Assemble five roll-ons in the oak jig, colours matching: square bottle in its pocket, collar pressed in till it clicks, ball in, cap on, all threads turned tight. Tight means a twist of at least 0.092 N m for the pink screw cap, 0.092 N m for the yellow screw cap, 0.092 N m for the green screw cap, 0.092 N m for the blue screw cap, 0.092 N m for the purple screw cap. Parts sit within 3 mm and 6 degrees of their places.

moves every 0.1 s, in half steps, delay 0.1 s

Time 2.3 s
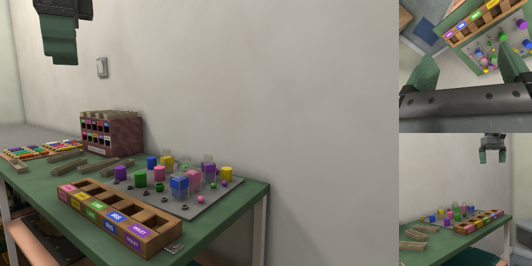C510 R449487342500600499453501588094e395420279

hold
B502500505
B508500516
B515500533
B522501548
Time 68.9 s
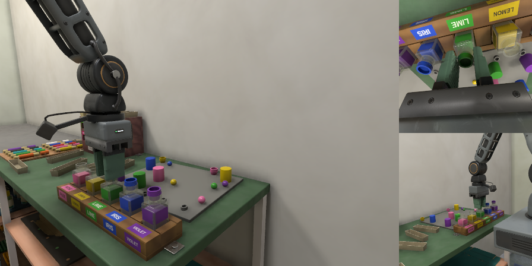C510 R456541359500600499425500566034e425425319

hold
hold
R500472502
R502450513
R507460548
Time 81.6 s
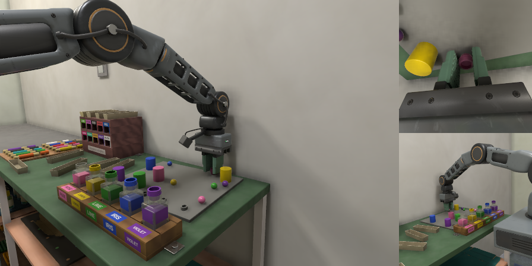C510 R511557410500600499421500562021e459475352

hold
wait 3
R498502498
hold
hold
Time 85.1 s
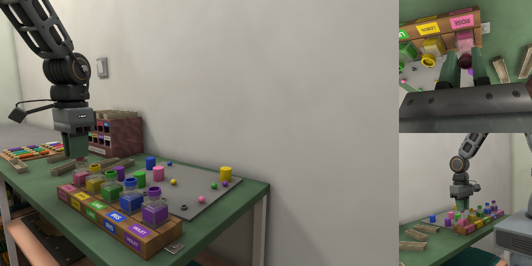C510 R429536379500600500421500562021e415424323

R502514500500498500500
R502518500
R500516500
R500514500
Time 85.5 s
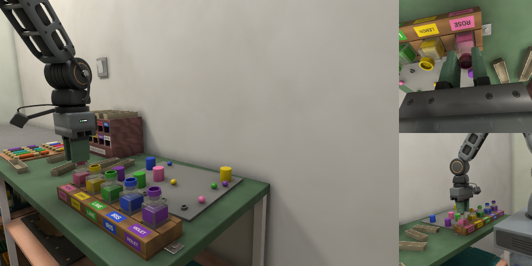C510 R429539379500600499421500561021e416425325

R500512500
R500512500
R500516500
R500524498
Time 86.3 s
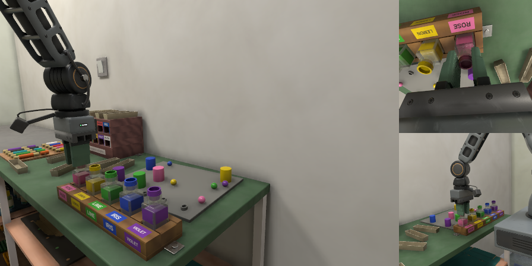C510 R429541379501600501421500561021e416426327

hold
R498516500498500502510
R498504500
R498500500
hold
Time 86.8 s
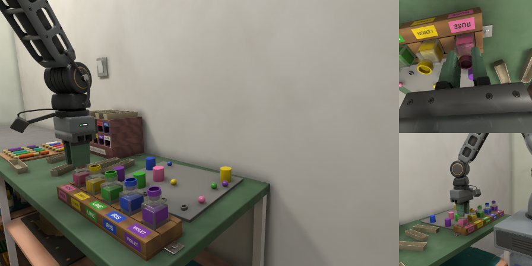C510 R429541379500600500421500561029e416426327

hold
hold
hold
hold
R511484508
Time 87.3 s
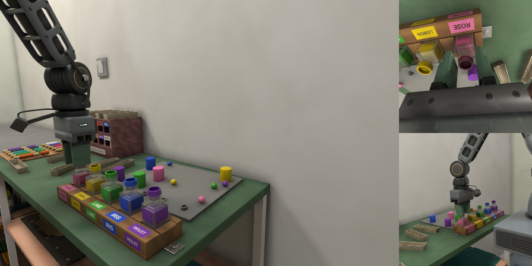C510 R429541379500600499421500561031e416426327

R522470523
R542478545
R559496564
R567508572
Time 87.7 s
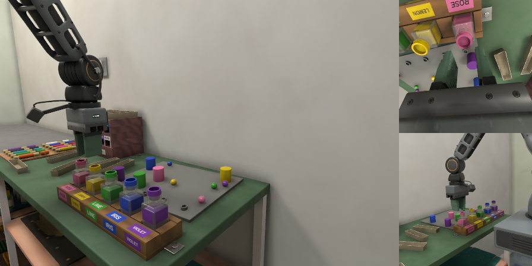C510 R437537388500600499421500561031e419428330

R567510572500500500497
R565510572
R565512574
R567514572
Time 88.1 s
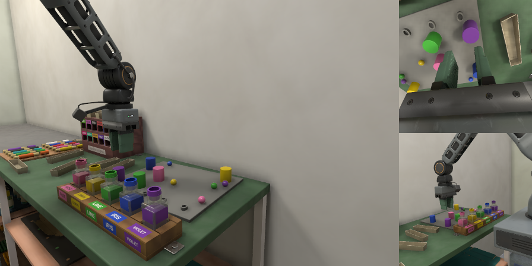C510 R452539404499600499421500561028e427437343

R567514572
R567516572
R565516572
R562518569
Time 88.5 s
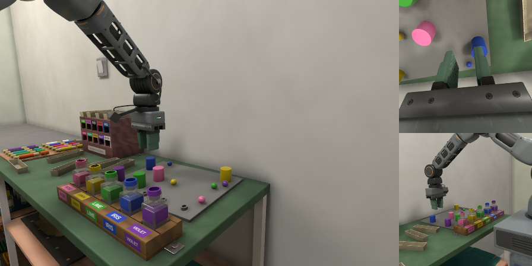C510 R466542420499600499421500561028e435451354

R557518562
R542520545
R525520527
R509512514
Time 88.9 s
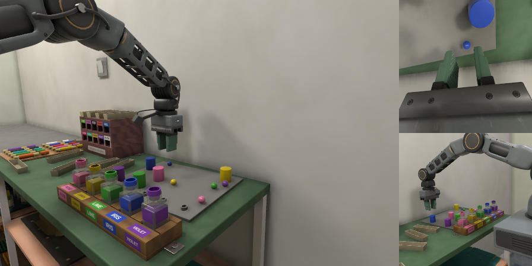C510 R476547431499600499421500561028e441465361

hold
hold
hold
R500518500
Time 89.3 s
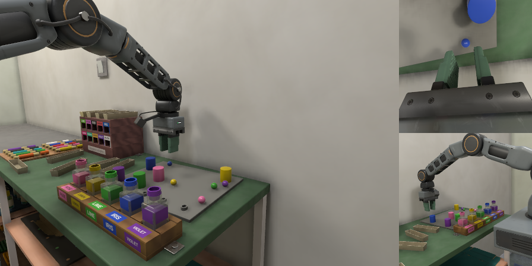C510 R476547431500600499421500561028e441466361

R500536500
R500548500
R500546498
R500532500
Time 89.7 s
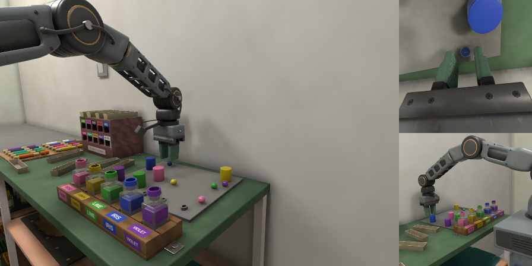C510 R476556431500600499421500561028e442471363

R500516500
hold
hold
R500500500500500500482
hold
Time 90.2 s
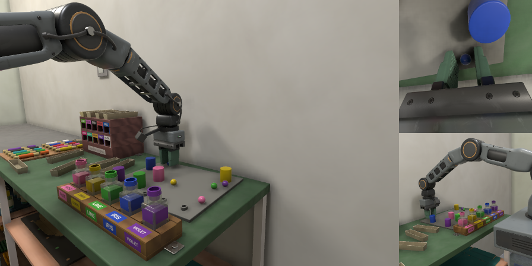C510 R476558431500600499421500561028e442472363

hold
hold
hold
hold
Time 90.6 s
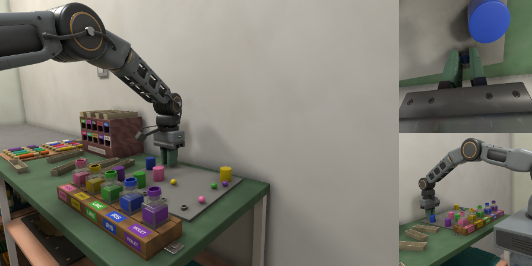C510 R476558431500600499421500561014e442472363

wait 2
R500476492
R498452477
R496446446500502500500
R493458419
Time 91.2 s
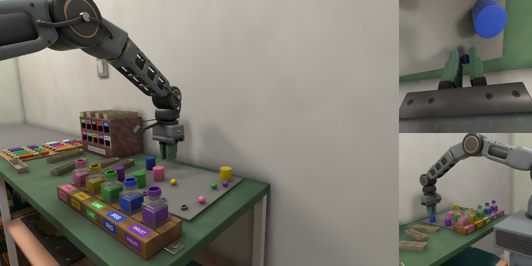C510 R476551425500600500421500561014e441462359

R490466404500502500500
R491470400500504500500
R491474398
R494474397498504500500
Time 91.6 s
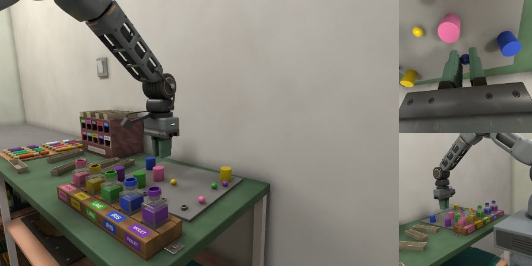C510 R474544404500600500422500563014e438444345

R493476399498504500500
R491478400498504502500
R491478398498504502500
R491478398500506500500
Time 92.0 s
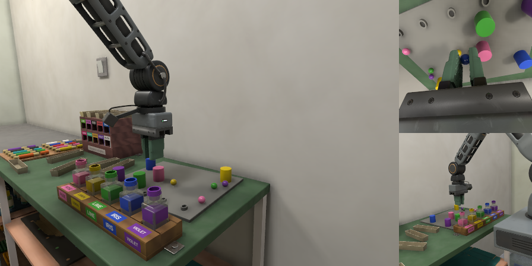C510 R472539382500600500424500565014e434432331

R491480398
R493480399498504500500
R495482401
R493486409498502502500
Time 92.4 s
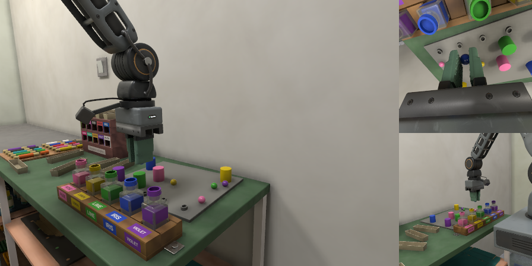C510 R470534360500600500426500568014e428425317

R495496432
R498504457
R500506480
hold
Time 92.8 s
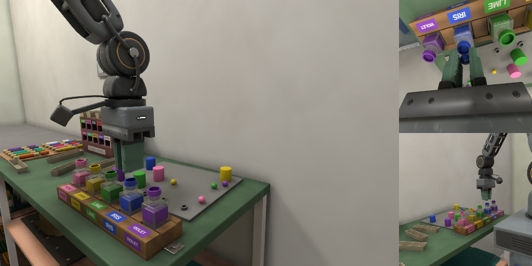C510 R469534349499600499427500568014e425423311

hold
hold
R502506500
R502514500
R502518500
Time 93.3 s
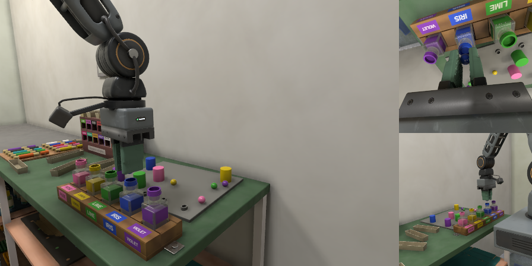C510 R470535349499600499427500568014e426423312

R500516500
R500510500
R500506500500502498513
hold
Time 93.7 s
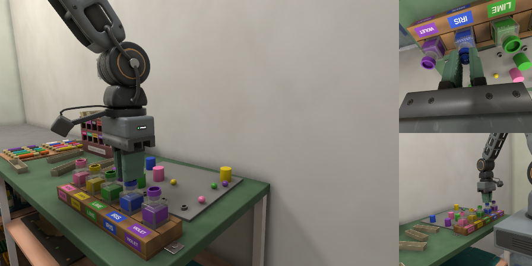C510 R470538349499600499427500568014e428424314

R500500500500500500500
hold
hold
hold
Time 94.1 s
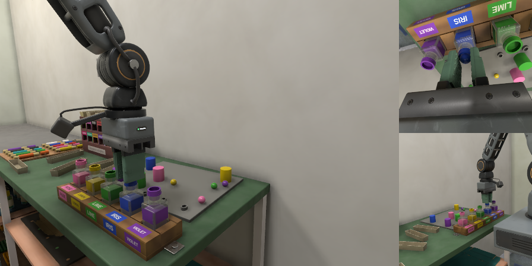C510 R470539349500600499427500568027e428424314

hold
hold
R514484513
R530472526
R552484545500504500500
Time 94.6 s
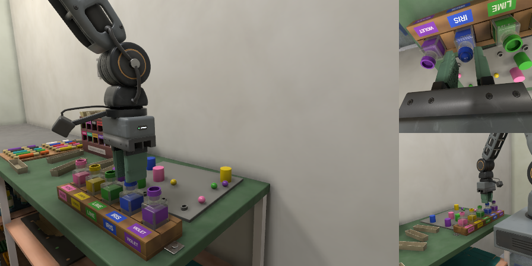C510 R472536351500600499427500568027e428424314

R573504563500506500500
R582518571500508500500
R582522571502510500500
R580522569502512500500
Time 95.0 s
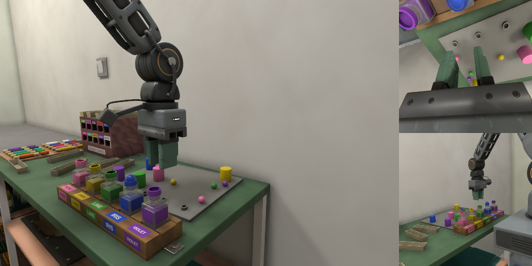C510 R487537365500600499431500572027e441432325

R580524569500514500500
R579526566500512498500
R573528563500510498500
R554526547
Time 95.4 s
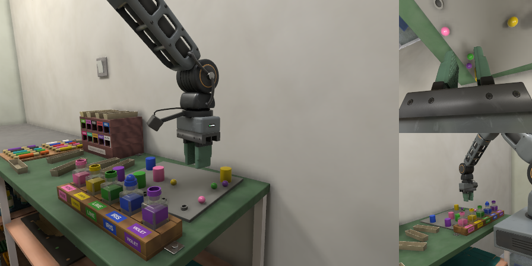C510 R505543379499600499438500578027e453446335

R533524529502504500500
R514514511
R504506503500500498500
R500500500
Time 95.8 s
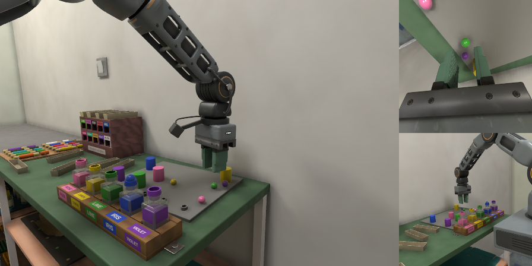C510 R511547385499600500440500580027e457452338

hold
hold
hold
R500518500
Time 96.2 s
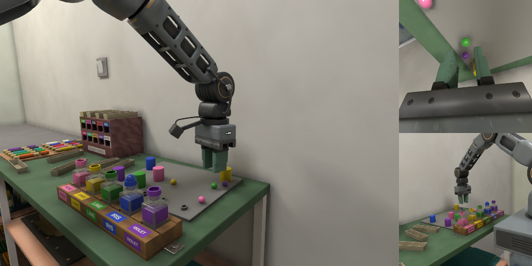C510 R511547385500600500439500580027e457452338

R498538500
R498550500
R498546500
R500532500
